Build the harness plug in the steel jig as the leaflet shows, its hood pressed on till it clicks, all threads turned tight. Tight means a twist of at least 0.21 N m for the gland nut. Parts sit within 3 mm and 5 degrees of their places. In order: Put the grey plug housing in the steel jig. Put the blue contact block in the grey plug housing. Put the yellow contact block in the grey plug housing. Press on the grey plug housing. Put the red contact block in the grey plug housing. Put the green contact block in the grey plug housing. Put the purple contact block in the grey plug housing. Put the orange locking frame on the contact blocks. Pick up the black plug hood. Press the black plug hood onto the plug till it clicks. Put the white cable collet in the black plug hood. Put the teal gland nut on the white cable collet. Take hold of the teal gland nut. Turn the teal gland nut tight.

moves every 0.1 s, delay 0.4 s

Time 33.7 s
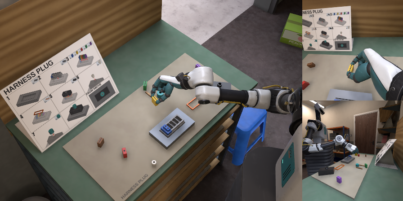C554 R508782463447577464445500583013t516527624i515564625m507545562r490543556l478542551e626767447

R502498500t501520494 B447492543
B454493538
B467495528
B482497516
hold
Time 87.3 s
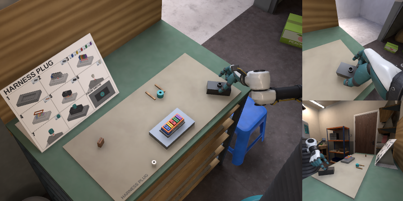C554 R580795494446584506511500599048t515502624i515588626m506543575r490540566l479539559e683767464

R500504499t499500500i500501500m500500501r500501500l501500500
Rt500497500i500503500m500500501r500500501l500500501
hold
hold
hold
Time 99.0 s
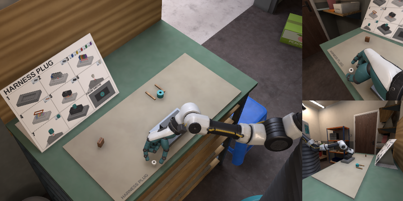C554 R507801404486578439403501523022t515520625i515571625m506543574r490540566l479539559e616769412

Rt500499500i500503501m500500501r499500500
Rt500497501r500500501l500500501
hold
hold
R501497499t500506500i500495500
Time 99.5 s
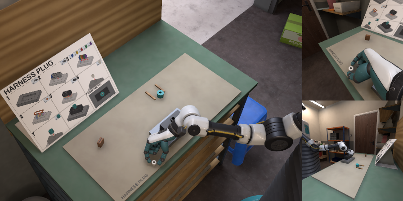C554 R507805404486578439403500523012t515527623i516564624m506543573r490540565l479539559e616769412

hold
R501499500i500494500
R501501499t500504500i500494500
R500501499t500504500i500494500
R500500499i500494500
Rt500501499i500497499
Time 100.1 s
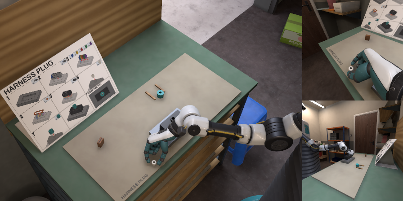C554 R507804404486578439403500523012t515528624i515566626m506543575r490540566l478539560e616769412

R501497499t500506498i501494497m500500498r500500499l501500499
R502489500t501510497i502490496m500500497r500500497l501500497
R502478501t501512497i502489497m500500497
R504465505m500500497r500500497l501500497
R507457511m500500497r500500497l501500497
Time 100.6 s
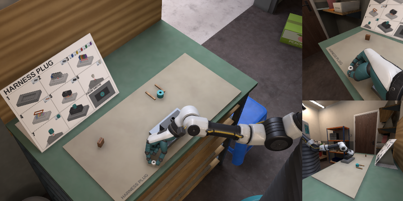C554 R506805404486578439403500523006t515531625i515560626m506543575r490540566l478539560e616769412

R512457522i501490496m500500497r500500497
R516464532500501500500m500500497r500500497l500500498
R520476540m500500497r500500497l500500498
R522486544
R524494546500501499500m500500497r499501498l500501498
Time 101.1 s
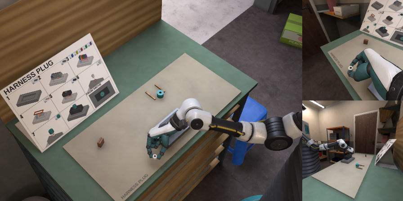C554 R508793406485578439403500523005t515532624i516560626m506543570r490540562l479539556e616769413

R523496545
R521498541
R518498535m500501498r500501499l500501499
R513498525500501500500
R510499517
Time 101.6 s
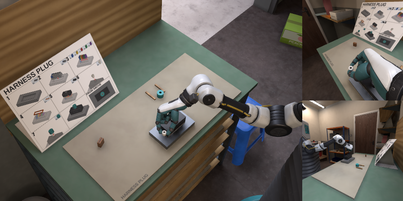C554 R517783426484578439403500525005t515532624i516559625m507544566r490540558l479539553e622772430

R506498509r500501499l500501499
R503498505
hold
hold
hold
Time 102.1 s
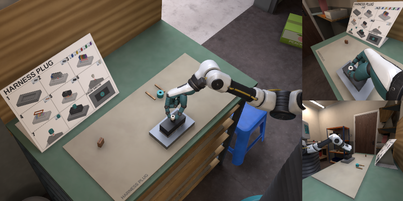C554 R525783442484578440403500526005t515532624i516559625m507545563r490541557l478541551e631771446

hold
R502499499500500501500
R502500499
R501502499
R500502498
R501503498
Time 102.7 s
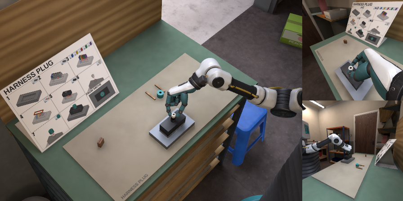C554 R526783444484578440403500526005t515532624i516559625m507545563r490542556l478542550e631771447

R501503499
R501504499
R501503499
R501504499
R501503499
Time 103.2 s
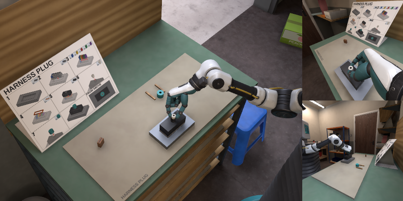C554 R526784444483578439403500526005t515532624i516559625m507545563r490542556l478542550e632771447

hold
R501499499
hold
hold
R501499499t501506499i501495499
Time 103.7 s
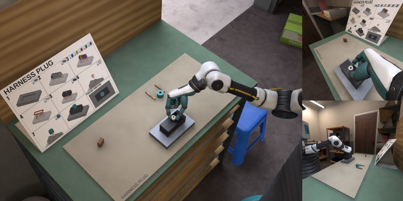C554 R526787444483578439403500526005t515532624i516560625m507545563r490542556l478542550e633772447

Rt500499500i500499500
Rt500498500i500502500
R501498499t500496500i500504500
Rt500493500i500507500m500500502r500499502l500499501
R501495499t500495500i499507500m500499505r500497503l501498505
R501486499m500499504r500499506l500499504
R500476501502500500500m500499507l501498504
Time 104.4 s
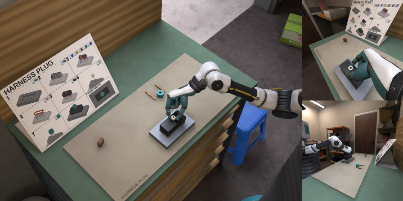C554 R526787444483578439403500526008t515530624i516561626m507545563r490542556l478542550e633772447

R497471512506502498500r500499503l500499504
R493473524512504497500m499500505r500500502l501499504
R490481533516506495500r500500502
R489490537518507494500m500500502r500500502
R489496539519507493500i500499500r500500502l500500501
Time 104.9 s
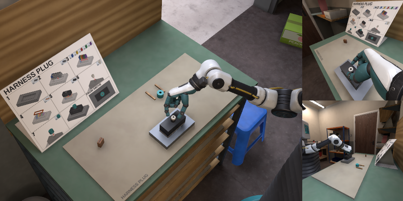C554 R526783444483578440403500526017t515525624i515569625m507543568r490540561l478540555e632771448

R489499540519507493500r500500502
R488502540519507493500
R488507539519507492500
R489516536518506492500
R490525532516506493500
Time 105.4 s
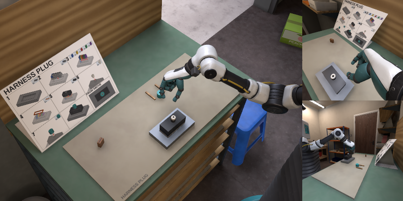C554 R521777461486592463406500535017t515525624i515570625m506543574r490540565l479539559e621764448

R493533523512504495500
R496535515508503497500
R499530507
R500521502502501500500
R501512499
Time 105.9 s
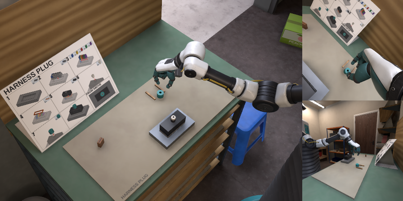C554 R516783482497600492411501545017t515525624i515569625m507543574r490540566l479539559e610757444

R501506499501500500500
R501502499
hold
hold
hold
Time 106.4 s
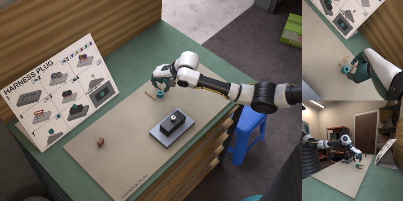C554 R514796487500600499412500548017t515525624i515569625m507543574r490540566l479539559e609756442

Rt500496501i500505501m499500504
Rt500485502i500517502m498506523
Rt500473501i506529501m498528544
Rt500469498i506527498m501552544
Rt500477496i504518496m502552527
Rt500488497i504509497m501537507
Ri503507498m500518500
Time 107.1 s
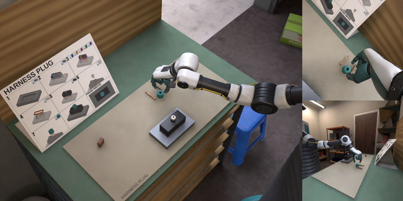C554 R514797487500600500412500548025t515520625i515576627m505543581r490540566l479539559e609756442

hold
Rt500511501i501496500m500492500
R501499499t500516501i500488500m500487500
R501500499t500515501i500487500m500488500
R501501498t500512500i500489500m500488500
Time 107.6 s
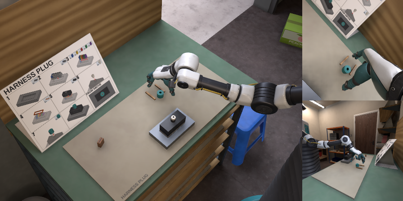C554 R514797487500600500412500548096t515488623i523602625m507603625r490540566l479539559e609756442

R501502498t500514500i500487500m500488500
R501503498t500513500i500487500m500488500
R501504499t500505500i500490500m500490500
R501505499t500503500m500495500
R502507499t500499500i500499500m500499500
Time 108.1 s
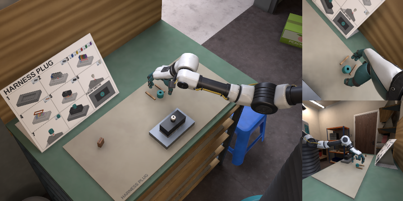C554 R514798487500600500412500548071t515505624i524590625m506591625r490540566l479539559e609756442

R501507499t500505500i500498500m500499500r500501499l500500499
R501506499t500501500i500499500r500501500l501500500
R501503499t500505500i500497500m500496500r500500499l500500499
R501502499t500499500i500501500m500499500r500500501l500500501
R501500499t500499500i500501500
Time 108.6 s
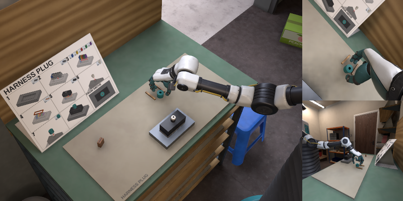C554 R515801487500600500412500548046t515516624i524577625m506577625r490540566l479539559e609757442

R501499499
hold
R501498499
hold
Rt500505500i500495500m500495500
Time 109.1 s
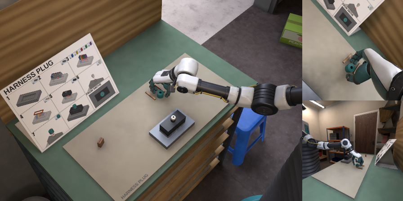C554 R515804487500600500412500548043t515518624i524576625m506575625r490540566l479539560e609757441

R501496499
R501497499t500505500i500495500m500495500
R501499499t500505500i500495500m500495500
R501501499t500504500i500495500m500495500
Rt500504500i500495500m500495500
R501499499t500505500i500495500m500495500
Rt500505500i500495500m500495500
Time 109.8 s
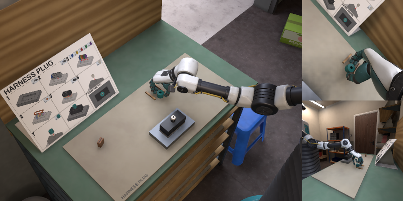C554 R515804487500600500412500548035t515522624i524571625m506571625r490540566l479539560e609757441

R501493498t500502500i500499500m500499500
R501483498t500507498i499497499m500498499r500500499l500500499
R501470497501499500500t501513496i499495498m500496497r500500497l501500497
R503458494501496500500t501515496i499493498m500494497
R505454487500492500500r500500497l501501497
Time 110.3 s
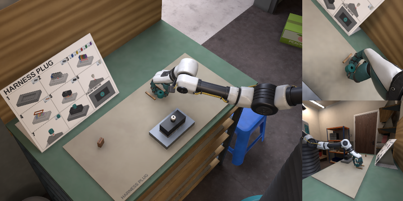C554 R514805487500600500412500548024t515526625i524565626m506565626r490540566l479539560e609757441

R506455480500488500500i499492498m500493498r500500497l501500497
R508463473500483500500
R509471468500480500500r500500497l500500498
R510481465499477499500
R510487462499476499500r499500497l500500498
